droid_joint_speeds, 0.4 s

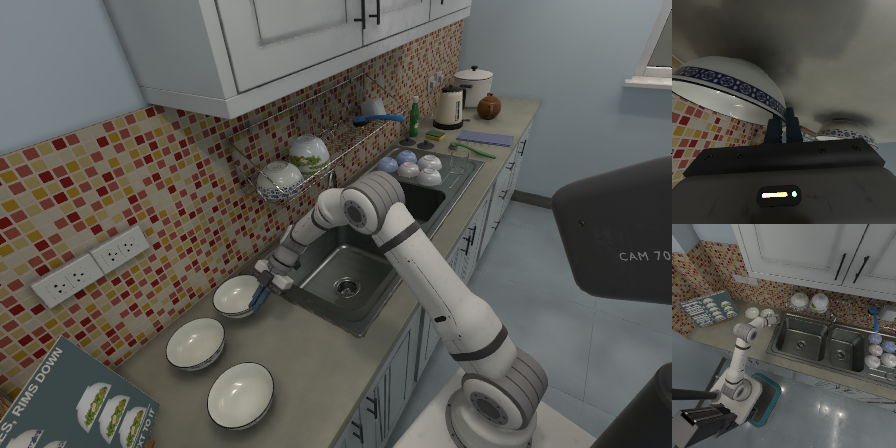R joints -2 43 93 61 56 -147, 663 187 890, 8 73 -68, -94 -18 -30, 5. Torso joints 446. Base. Camera -4 398 1630, 63 -50 -59, -67 -74 -8

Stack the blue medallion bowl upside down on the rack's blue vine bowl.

[0.00, -0.06, 0.00, -0.02, 0.03, 0.04, 1.00, 0.000, 0.000, 0.000, 0.000]
